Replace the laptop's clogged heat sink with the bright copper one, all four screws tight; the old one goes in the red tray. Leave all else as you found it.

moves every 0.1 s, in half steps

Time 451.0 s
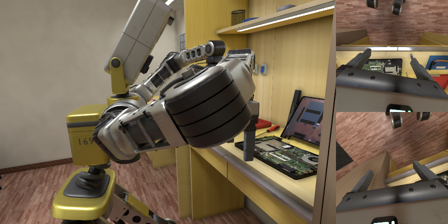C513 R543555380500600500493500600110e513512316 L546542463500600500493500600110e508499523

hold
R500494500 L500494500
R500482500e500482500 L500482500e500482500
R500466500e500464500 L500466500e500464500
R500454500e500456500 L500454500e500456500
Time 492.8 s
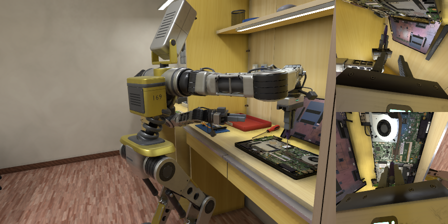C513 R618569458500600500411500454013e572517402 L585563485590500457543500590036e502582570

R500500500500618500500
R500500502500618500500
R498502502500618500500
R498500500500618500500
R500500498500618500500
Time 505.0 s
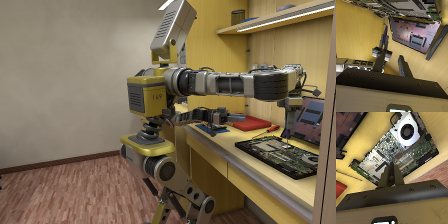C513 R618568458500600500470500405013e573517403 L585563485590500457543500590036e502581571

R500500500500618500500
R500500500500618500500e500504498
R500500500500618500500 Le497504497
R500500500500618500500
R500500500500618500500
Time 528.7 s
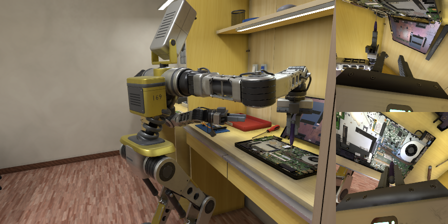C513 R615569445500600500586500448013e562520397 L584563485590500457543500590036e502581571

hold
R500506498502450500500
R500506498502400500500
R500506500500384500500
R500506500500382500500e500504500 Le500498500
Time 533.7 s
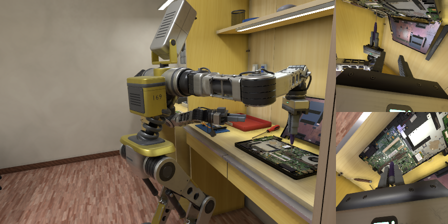C513 R615569445500600500524500597013e562519397 L584563485590500457543500590036e502582571

R500500500500618500500
R500500500500618500500e500504500 Le500498500
R500500500500618500500
R500500500500618500500
R500500500500618500500
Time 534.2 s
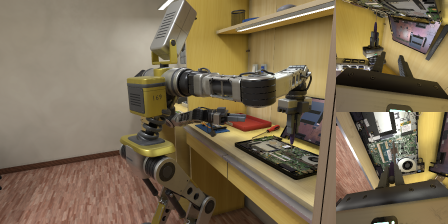C513 R615569445500600500595500532013e562519397 L585563485590500457543500590036e503581571

R502500500500618500500e500504500 Le500498500
R500502500500610500500 Le494500499
R500506500500568500500
R500510500
hold
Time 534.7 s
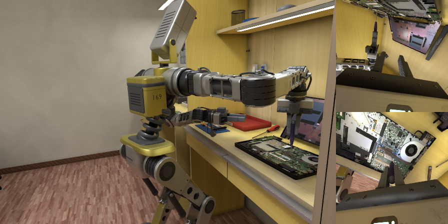C513 R615569445500600500586500448013e562519397 L584563485590500457543500590036e502581570

R500506500500500500500
hold
hold
hold
R500506500500450500500
R500506500500400500500
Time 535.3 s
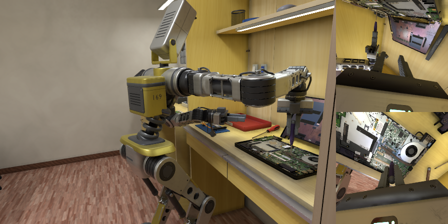C513 R615569445500600500588500452013e562519397 L584563485590500457543500590036e502581570

R500506498500382500500e498502500
R500506498500378500500
R500506498500378500500
R500506498500380500500e498504500 Le500498500
R500506498500380500500
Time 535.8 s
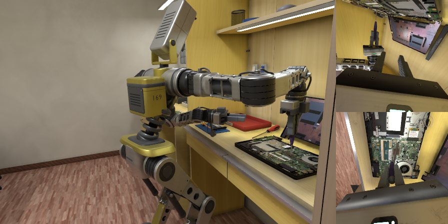C513 R615569445500600500582500557013e561519397 L584563485590500457543500590036e502582571

R500506498500380500500
R500506498500380500500
R500506498500380500500e498504500 Le500498500
R500506498500378500500
R500506498500378500500
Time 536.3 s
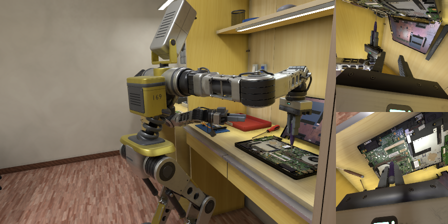C513 R615569445500600500474500596013e561519396 L584563485590500457543500590036e502581571

R500506498500380500500
R502506500500380500500e500502500
R502506500498380500500
R502506500500380500500
R500506500500380500500e500504500 Le500498500
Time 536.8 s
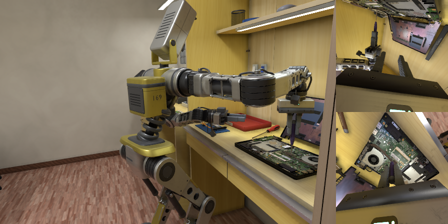C513 R615569445500600500404500529013e561519397 L584563485590500457543500590036e503582571

R500506500500378500500
R500506500500378500500
R502506500500380500500
R500506500500380500500e502504500 Le500498500
R500506500500380500500
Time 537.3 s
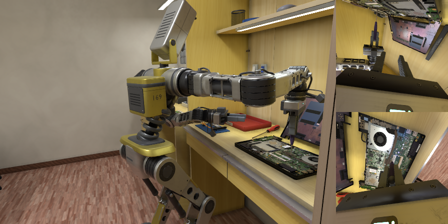C513 R615569445500600500441500419013e562520397 L584563485590500457543500590036e502581571

R500506500500380500500
R500506500500380500500
R500506500500378500500e500502502
R500506500500386500500 Le497502497
R500506500500430500500
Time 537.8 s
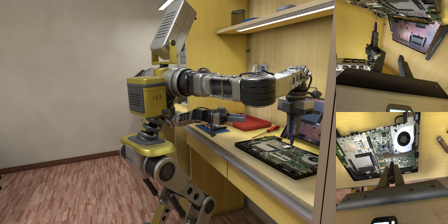C513 R615569445500600500545500411013e562519397 L584563485590500457543500590036e502581571

R500506500500474500500
R500502500
R500496500500506500500
R500496498500548500500e498506502
R500496498500594500500
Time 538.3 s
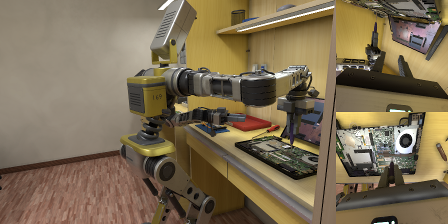C513 R615569445500600500548500412013e562520397 L585563485590500457543500590036e502582570

R500498500500614500500
R500500500500616500500e500500502
R500500500500616500500
R500500500500618500500
R498500500500618500500e500502500 Le500498500
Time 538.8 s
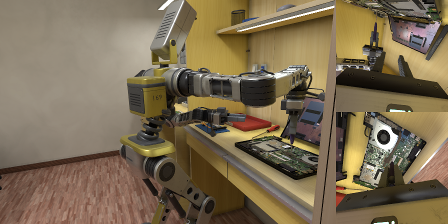C513 R615569445500600500437500422013e561519397 L585563485590500457543500590036e502582571

R500500500500618500500
R500500500500618500500
R500500500500618502500e502500500
R500500500500618500500
R500500500500618500500
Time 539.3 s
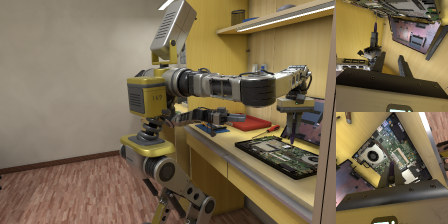C513 R615569445500600500403500523013e561519397 L585563485590500457543500590036e502582571

R498500500500618500500e500502500 Le500498500
R500500500500618500500
R500500500500618500500
R500500502500618500500e500502500 Le500498500
R500500502500618500500
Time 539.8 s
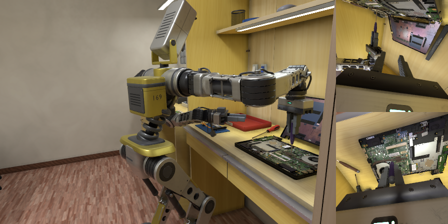C513 R615569445500600500479500598013e562519397 L584563485590500457543500590036e502581571

R500500500500618500500
R500500500500618500500e498500498
R500500500500618498500
R500500500500618500500
R500500500500618500500e500504500 Le500498500
